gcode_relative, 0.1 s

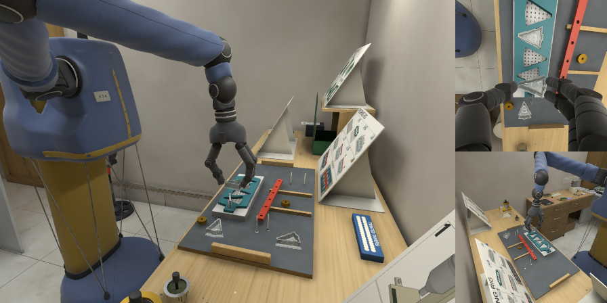R 773 -227 111, 10 0 -100, 100 1 10, 52, tips 0 -38 177, 15 37 178, -15 37 178. Base. Camera 994 -902 428, -31 90 -31, 95 32 -2

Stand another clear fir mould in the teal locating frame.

G91 G1 X-0.7 Y1.3 Z-8.8 A0.0 B0.0 C0.0 S37.5
